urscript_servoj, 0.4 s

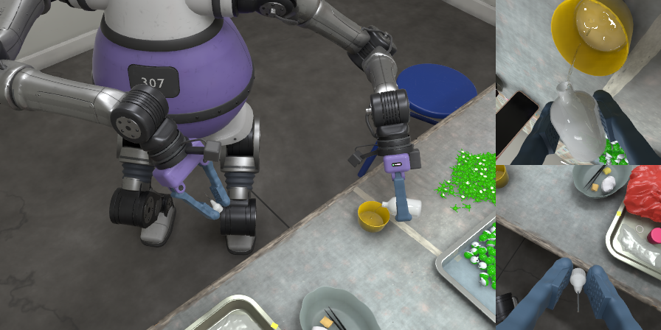R joints 89 -3 -86 72 -94 59 -163, 512 197 189, 17 54 -82, 87 -48 -13, 14. L joints -28 46 34 122 -141 70 -92, 397 555 68, 61 24 -75, -79 18 -59, 31. Torso joints 146. Camera 994 308 863, -65 -7 -76, -11 99 0
servoj([1.5612, -0.0583, -1.5012, 1.2651, -1.6388, 1.0332, -2.8371]) # right
rq_move(219) # right
servoj([-0.4934, 0.8019, 0.6021, 2.1313, -2.4563, 1.2133, -1.6126]) # left
rq_move(177) # left
set_torso([0.146])

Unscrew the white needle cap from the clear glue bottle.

rq_move(255) # right
rq_move(199) # left
